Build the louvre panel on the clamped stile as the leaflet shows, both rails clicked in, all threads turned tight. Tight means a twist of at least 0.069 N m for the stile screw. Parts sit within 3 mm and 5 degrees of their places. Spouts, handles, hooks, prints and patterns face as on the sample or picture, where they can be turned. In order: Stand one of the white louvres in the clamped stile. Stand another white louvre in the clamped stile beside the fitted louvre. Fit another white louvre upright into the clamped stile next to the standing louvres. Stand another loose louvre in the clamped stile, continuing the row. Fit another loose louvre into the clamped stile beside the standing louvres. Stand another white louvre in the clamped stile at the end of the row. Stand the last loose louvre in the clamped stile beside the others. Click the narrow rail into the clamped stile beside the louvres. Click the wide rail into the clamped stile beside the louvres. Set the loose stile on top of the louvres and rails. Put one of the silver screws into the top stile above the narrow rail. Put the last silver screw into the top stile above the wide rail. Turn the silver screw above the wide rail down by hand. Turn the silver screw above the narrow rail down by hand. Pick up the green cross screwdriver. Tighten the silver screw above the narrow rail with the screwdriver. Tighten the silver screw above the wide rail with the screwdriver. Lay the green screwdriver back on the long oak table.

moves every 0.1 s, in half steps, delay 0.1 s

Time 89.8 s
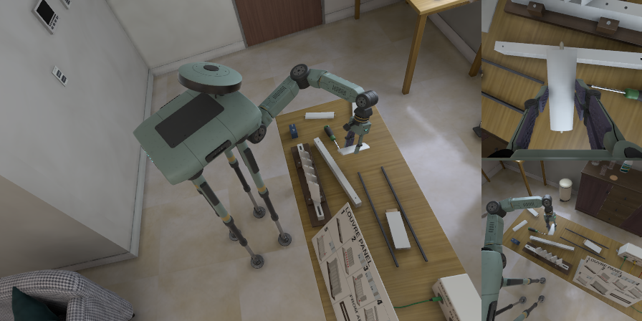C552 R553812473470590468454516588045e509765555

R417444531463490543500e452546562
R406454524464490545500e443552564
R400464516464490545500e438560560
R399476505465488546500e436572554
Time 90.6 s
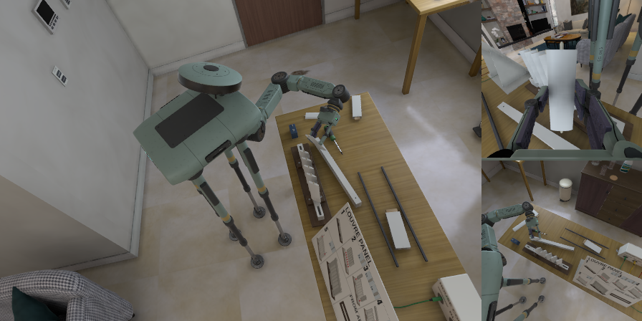C552 R513798479441530425426516565045e482791581

R431526478480484545500
R453524476486490534500
R472518479492494522500
R488510489
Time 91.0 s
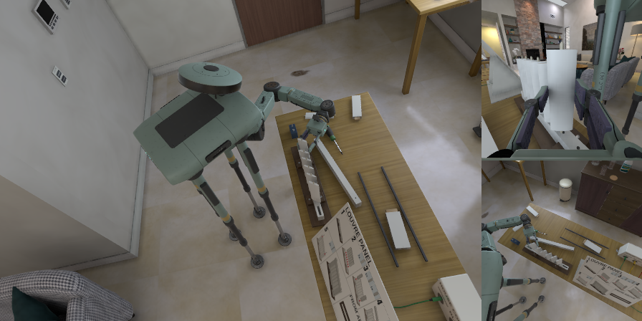C552 R500803474444501417417501556045e466809584

R495504497500498503500
hold
hold
hold
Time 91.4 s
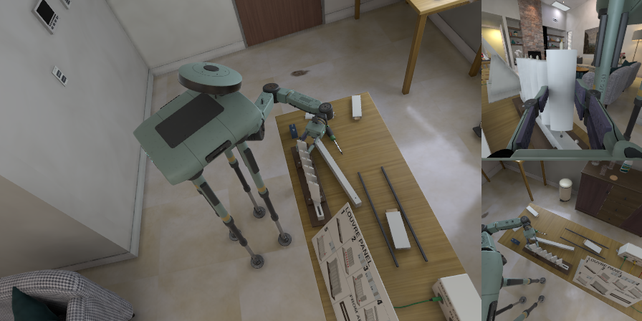C552 R499803474445500417417500555045e465809584

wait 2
R500502500
R500506500
R500508500
R500510500
R500510500
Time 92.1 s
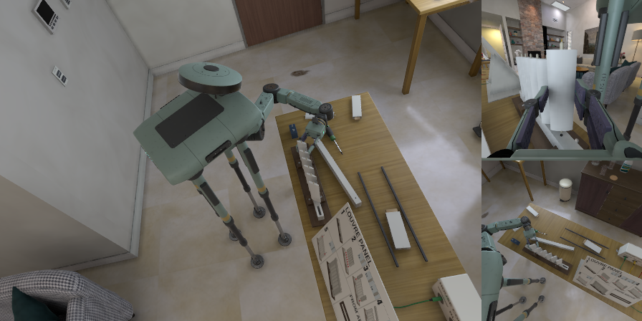C552 R499804474445500417417500555045e465810584

R501508502e502500499
R501508502500502500500e504498499
R500510500e504500499
R499510498e500502500
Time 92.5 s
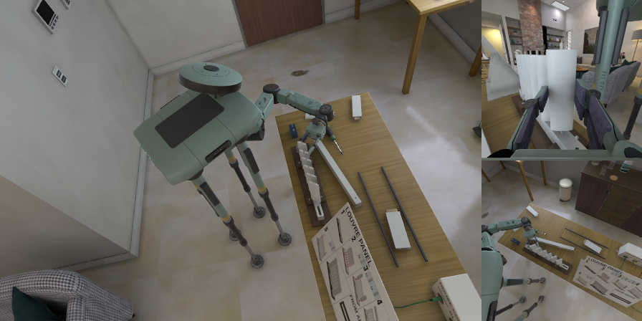C552 R499806474444500417417500556045e465810584

R500508500e497504500
R500506500e497504500
hold
hold
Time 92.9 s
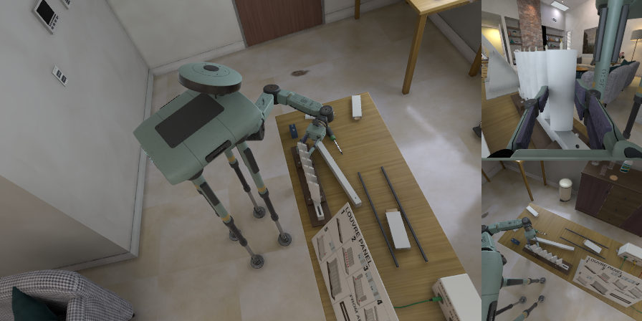C552 R499808474444500417417500556045e465811584

hold
R500500500500500500513
hold
hold
hold
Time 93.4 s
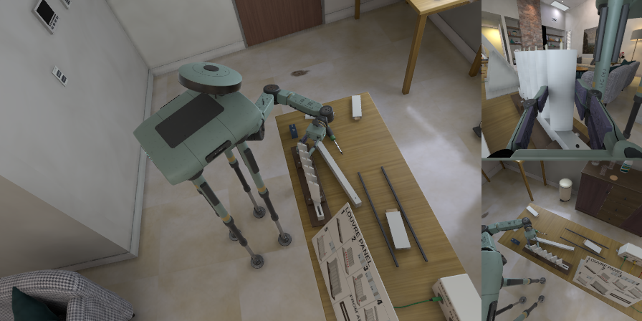C552 R499808474444500417417500556054e465811584

hold
hold
hold
hold
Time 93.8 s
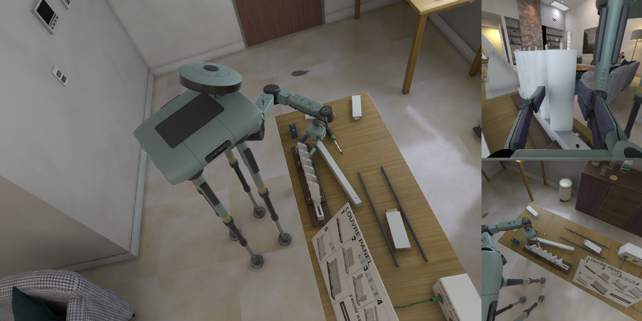C552 R499808474444500417417500556058e465811584

hold
hold
R509500511
R516498523500498500500
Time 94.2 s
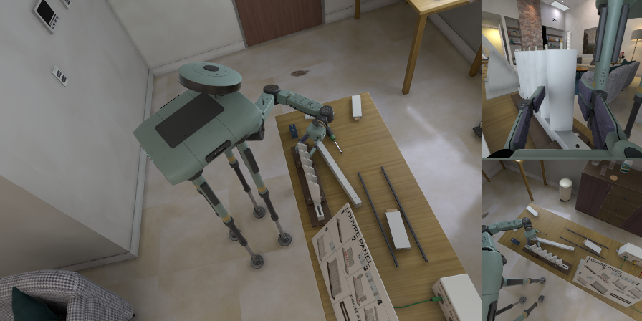C552 R499808474444500417417500556058e465811584

R523496535511494501500
R525496544525492503500e484440521
R524496552537486504500e474410526
R522498556545482505500e468394524
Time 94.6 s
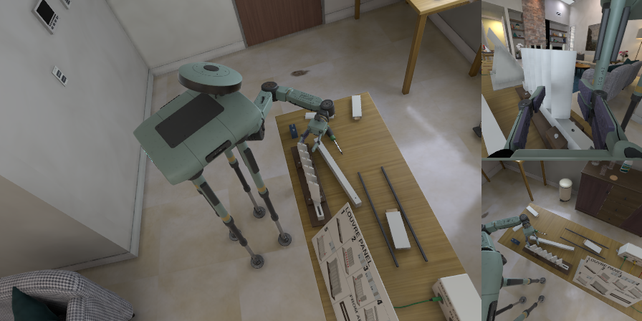C552 R504808481447508415415494552058e463805586

R520500563549480507500
R519500565550480508500
R517502563549480507500
R517506566549480507507e467394494
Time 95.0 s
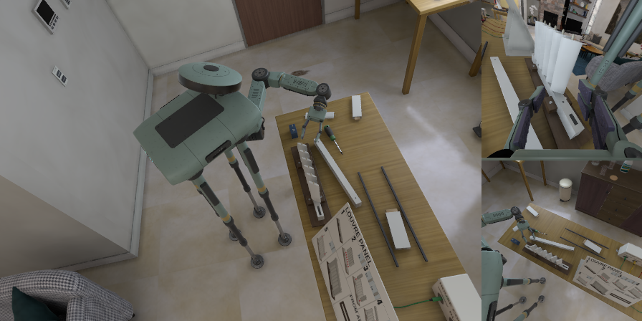C552 R508808494459536416409474534058e455782590

R517508569548478508500
R517508569546476509500
R518510570546472509500
R520514569546472509500e477454488
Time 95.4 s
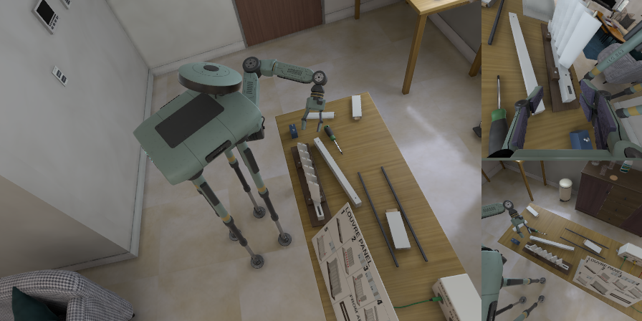C552 R512809511470565430408460501065e446756586

R521516568543470509500e483484495
R521516568542468507500e484496500
R523518566539466507500e487498500
R524520565538462505500e493502501
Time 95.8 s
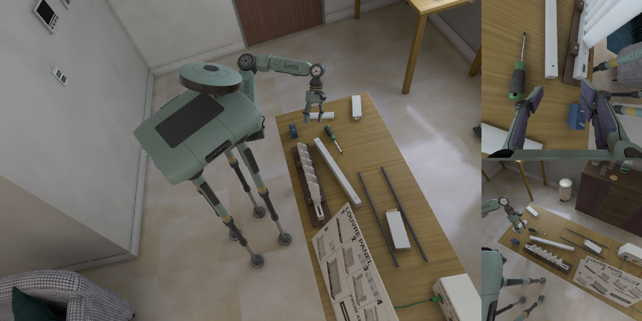C552 R516812525479582446414459471065e443754586

R523522561537462504500e495510504
R524522558537460504500e497512505
R525524557534458504500e501504502
R524524552532458502500e503498500
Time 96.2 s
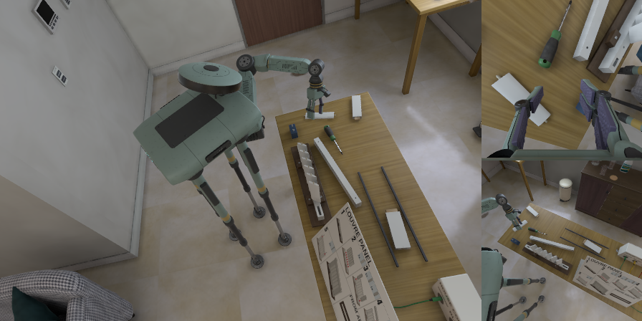C552 R522817539489593466430469436065e442756586

R523524551531456500500e504498499
R522524546529456497500e506504501
R520524538527456496500e508506501
R515522529523460497500e509496498
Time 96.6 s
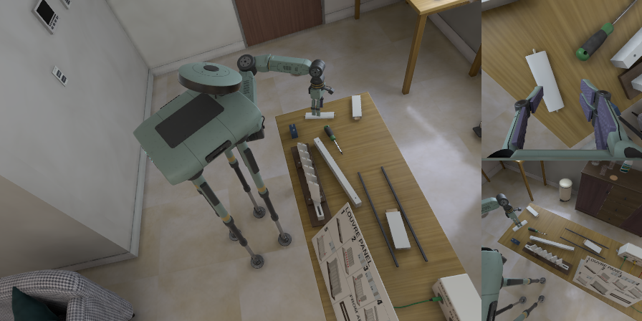C552 R527823551497599489460488409065e444757587

R511516517517470496500e506494498
R505508509510482497500e503502500
R500504503504492499500e501504502
R500502500
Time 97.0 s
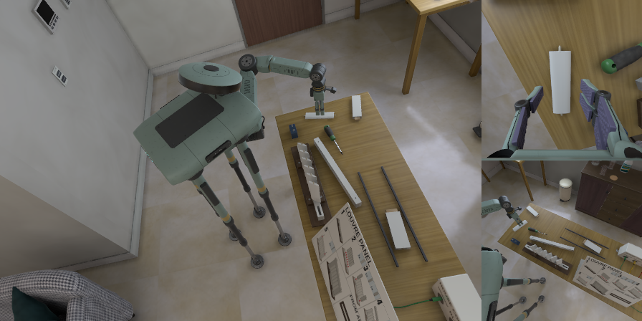C552 R529826555500600499478499403065e445756586

hold
R500500500500500500500
hold
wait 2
R500508500
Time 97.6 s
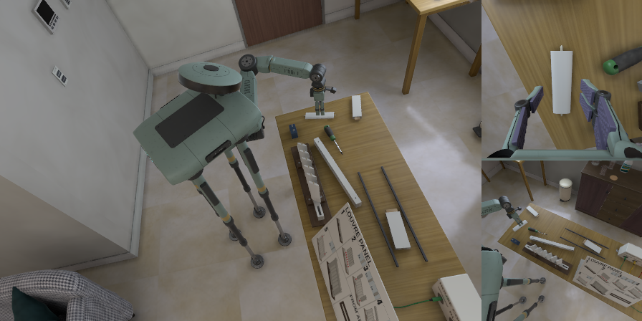C552 R529826555500600500479500402065e445756586

R500520500
R500536500
R500544500
R500538500
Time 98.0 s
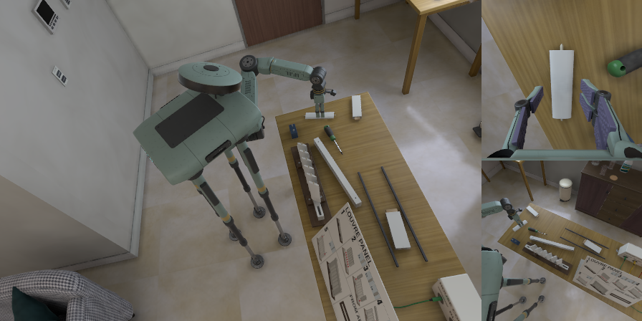C552 R529832555500600500479500402065e445758587

R500530500
R500522500
R500516500
R500508500
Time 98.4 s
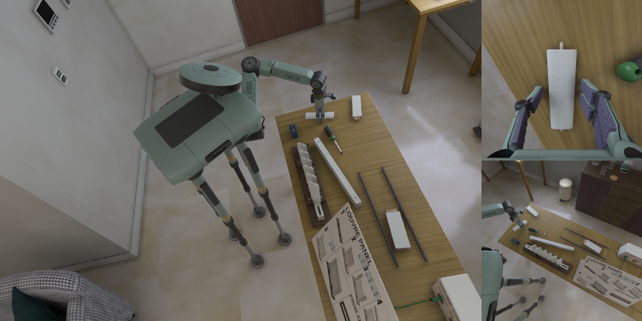C552 R529838555500600500479500402065e446762588

hold
hold
R500500500500500500464
hold
hold
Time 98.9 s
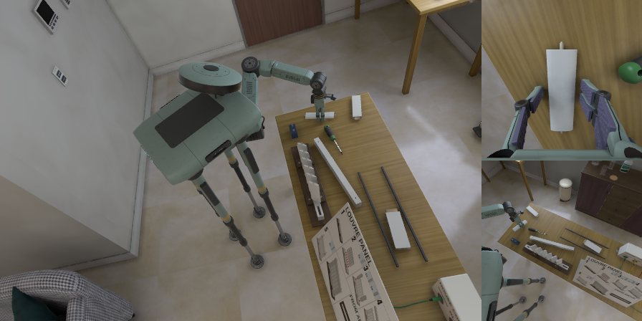C552 R529839555500600500479500402061e446762588

hold
hold
R500500500
hold
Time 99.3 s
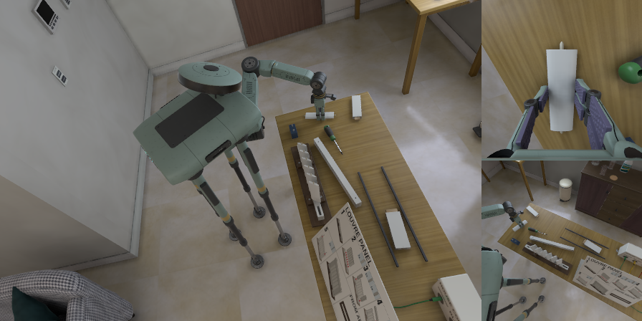C552 R529839555500600500479500402045e446762588

hold
hold
hold
R500486500
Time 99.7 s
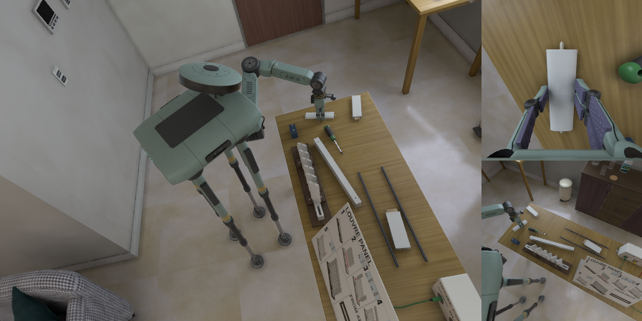C552 R529839555500600500479500402045e446762588

R500470500501502502500
R500458497497510505500
R501452494489522509500
R499458493483534514500
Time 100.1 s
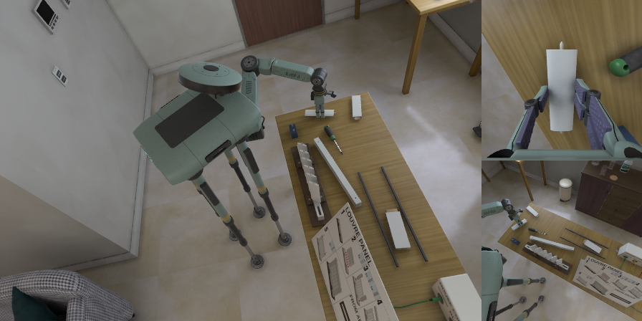C552 R529832554498600498473497404045e446760587

R500468490477540519500
R503476487472540520500
R503478485471540518500
R502476483467538516500
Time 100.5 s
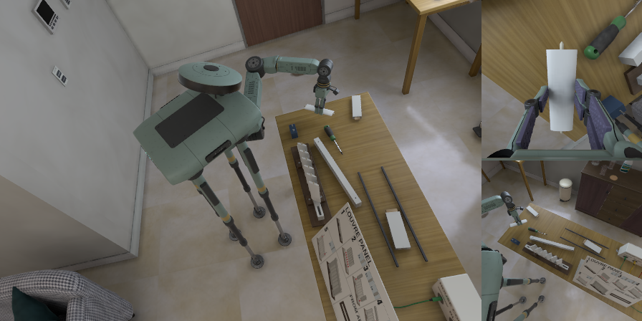C552 R530824552479596480445472421045e455764587

R502474483464536516500e545518495
R501472482463536517500e547496488
R499470480461534516500e547480482
R498468478459530515500e545482482
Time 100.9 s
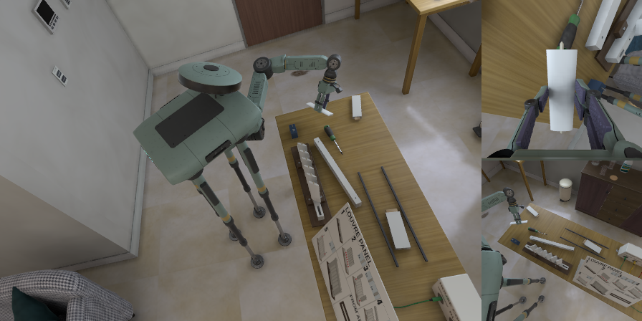C552 R530818547460584462433445450045e465764585

R497468477457530514500e541498485
R495468471456528512500e538506487
R492468468455526511500e535512490
R488468463453526509500e531504488
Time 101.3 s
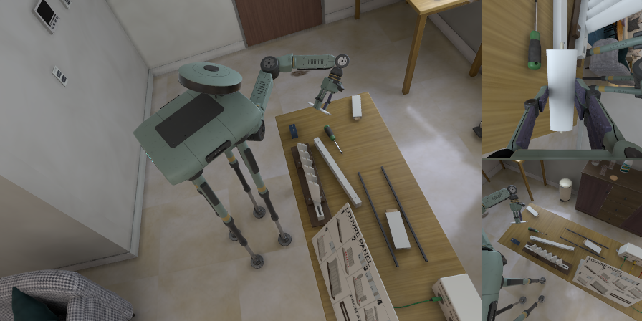C552 R529810541443563447431428487045e473765582

R486470460452524508500e529472479
R482468455451522506500e526448471
R478470451451520503500e525444467
R473474445450518499500e513478484
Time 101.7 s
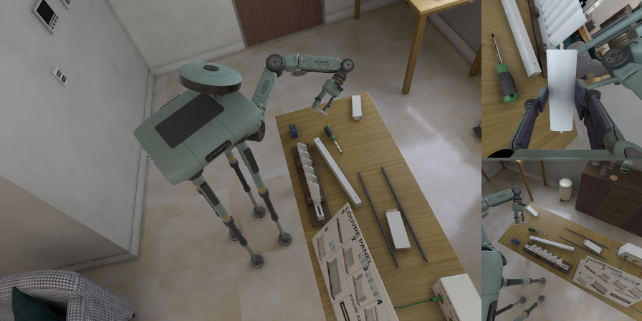C552 R525803532431540439436428526045e480756577

R469476435449514497500e499520508
R461480429447510494500e488544523
R457484424447506491500e483548524
R453490417449500487500e476548524
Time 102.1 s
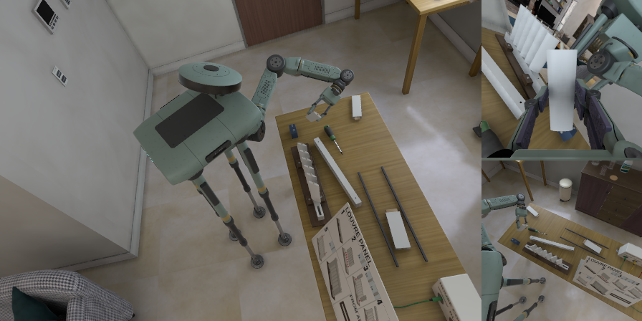C552 R518799518427520435437445554045e479760578

R450496412452496485500e470552527
R448504411457490481500e463554527
R448510413461484477500e459560525
R450516419466478476500e449562526
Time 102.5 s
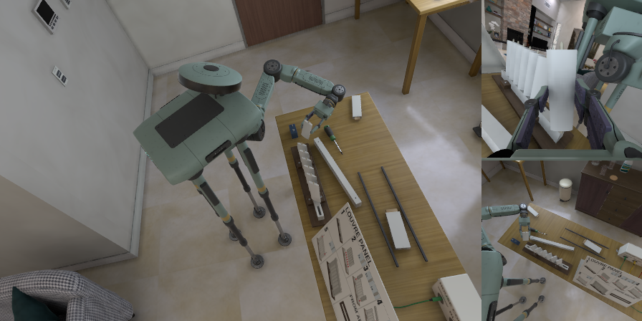C552 R507799499431505428429474566045e473771584

R455520426471476477500e445560524
R467518447479478481500e456546515
R483512470489484486500e469530512
R493508488
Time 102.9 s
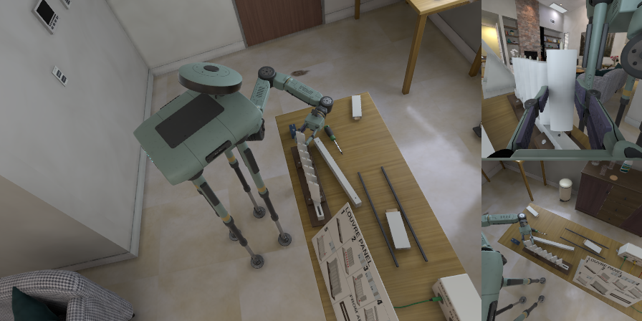C552 R498802485443499418418498557045e463783588

R499504498
hold
hold
hold
hold
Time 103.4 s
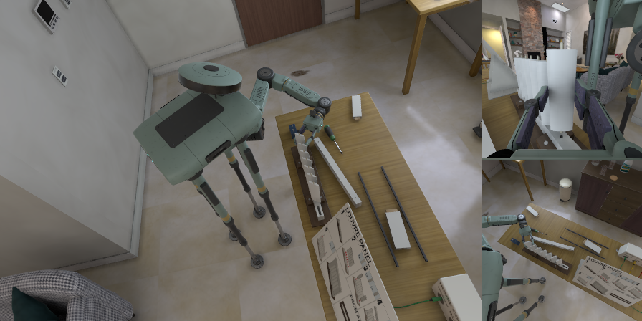C552 R498803484445500417417500555045e461784589

hold
R500502500
R500506500
R500508500
R500510500
R500510500
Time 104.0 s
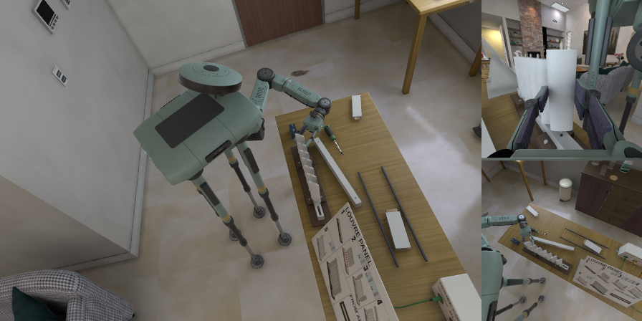C552 R498805484445500417417500555045e461785589

R500508500
R500508500
R500510500
R500510500
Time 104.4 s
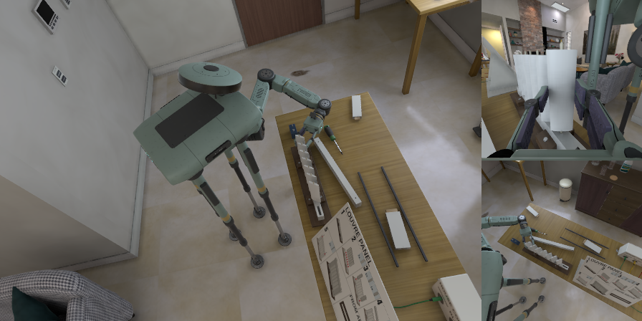C552 R498807484445500417417500555045e461787589

R500508500
R500506500
hold
hold
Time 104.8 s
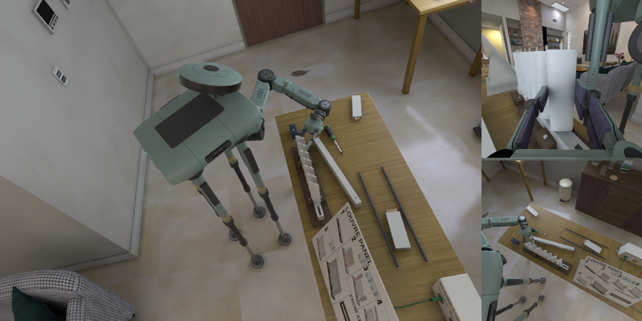C552 R498808484445500417417500555045e462788589

hold
R500500500500500500513
hold
hold
hold
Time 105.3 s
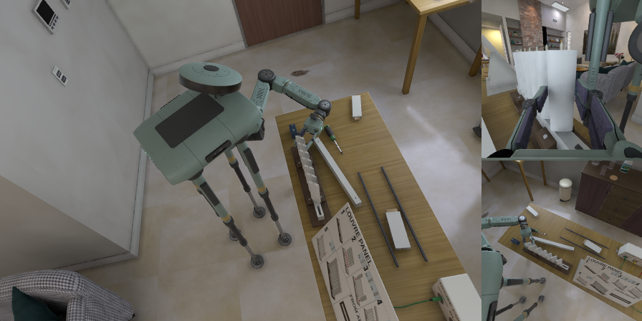C552 R498808484445500417417500555053e462788589

hold
hold
hold
hold
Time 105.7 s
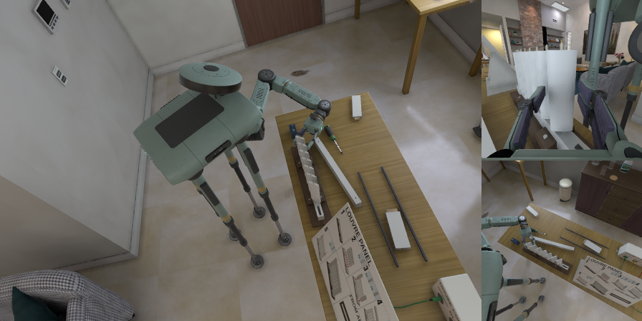C552 R498808484445500417417500555058e462788589

hold
hold
R509500511
R519500526e498494501
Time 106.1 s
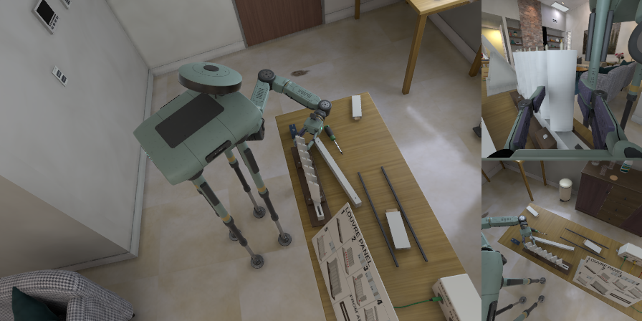C552 R499808485445500417417500555058e462788589

R534500542503498500500e503484500
R550500555507496499500e506484501
R565504561512492498500e509484498
R574508563515490496500e515474496
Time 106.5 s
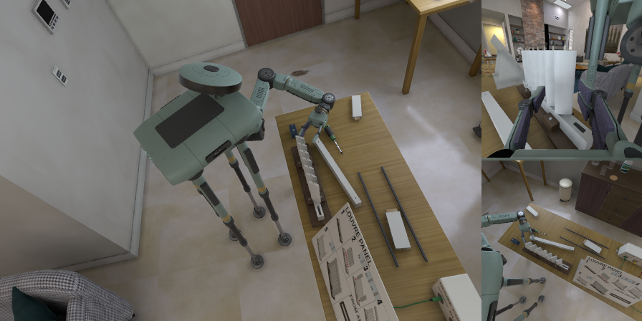C552 R507808495447503415415498553058e462785588

R580512567518488493500e521474494
R581514566521488494500e522476492
R581514566524488491500e530470489
R581516566527486489506e527470489
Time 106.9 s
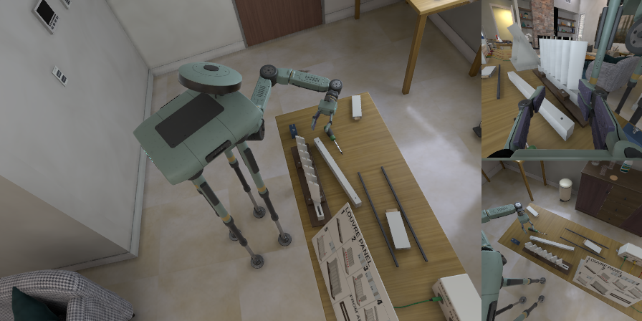C552 R525811510455517412411495545058e466780587

R581516568528484487500e526466487
R579514570528486487500e529468485
R579514570530486486500e535470482
R581514571530486486500e533474481
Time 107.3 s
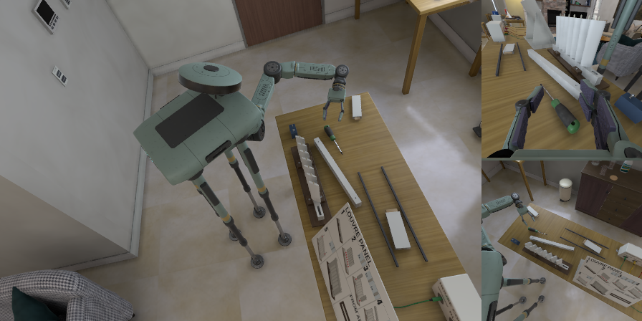C552 R542814525467539414406495534064e473774584

R578514571528488487500e536480478
R579514572528488487500e544484475
R581514571528490487500e550490470
R581516571527490489500e556496465
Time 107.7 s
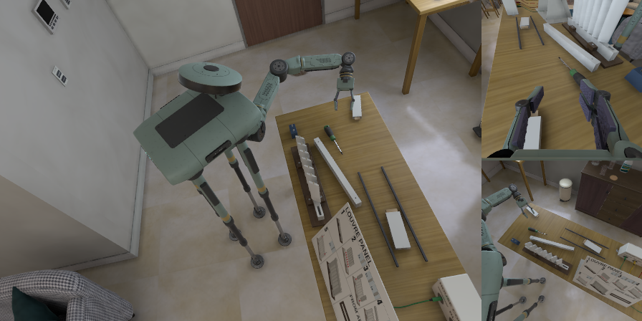C552 R559817541479559422403498524064e482769579

R579518570527492491500
R572518560525494493500
R554518544519494495500
R533516525513496494500
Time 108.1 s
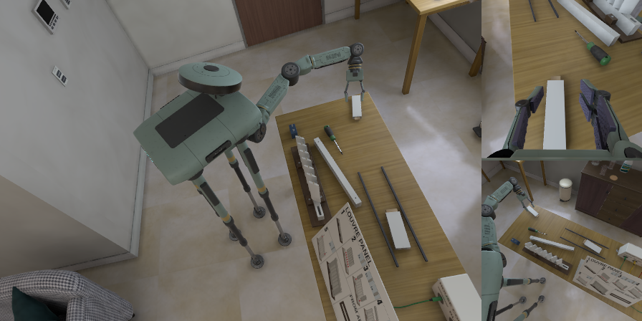C552 R575820556487573433402500519064e496771570

R514512511507498497500
hold
hold
hold
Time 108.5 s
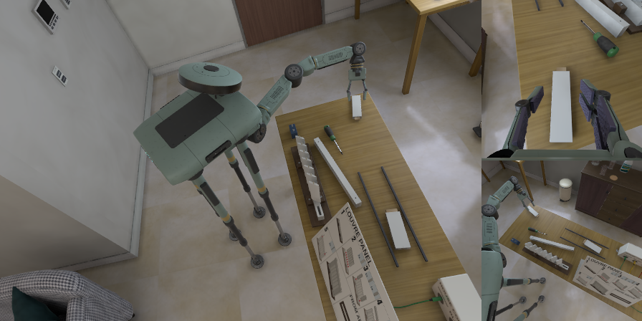C552 R578822558489576436402500518064e499772567

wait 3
R503510500
R502522499
R502540499
R500550500
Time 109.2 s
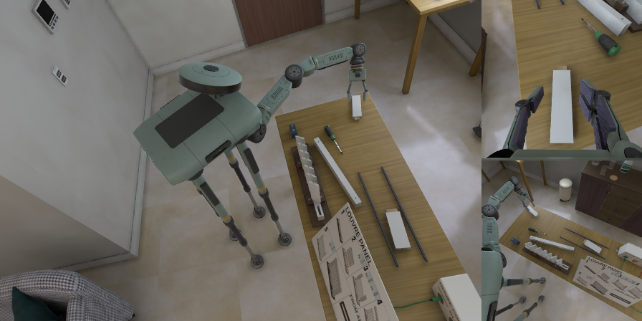C552 R578824558489576436402500518064e500773567

R500544500
R500532500
R500522500
R500516500
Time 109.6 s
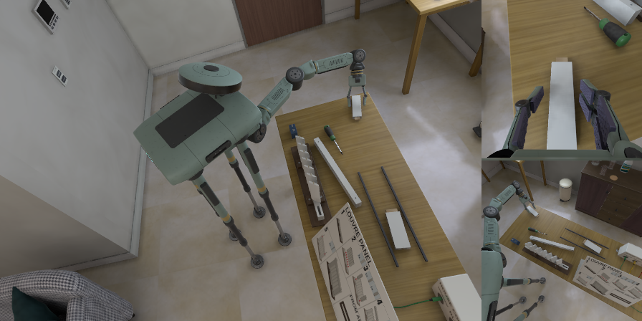C552 R578834558489576436402500518064e500778568

R500510500
hold
hold
R500498500500500500460
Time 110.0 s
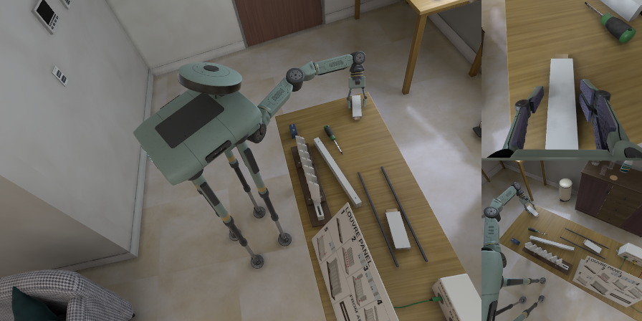C552 R578836558489576436402500518064e500779568

R500500500500500500460
R500500500500500500460
R500500500500500500460
R500500500500500500460
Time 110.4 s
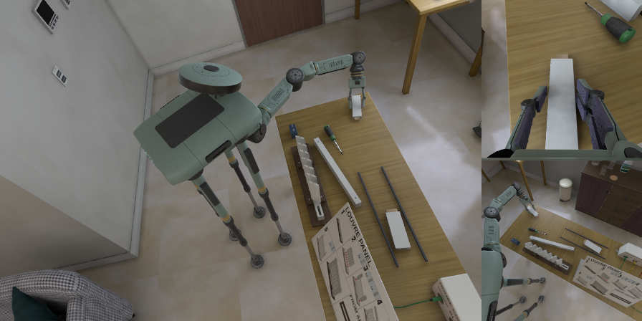C552 R578836558489576436402500518048e500779568

R500500500500500500490
R500500500500500500490
R500500500500500500490
hold
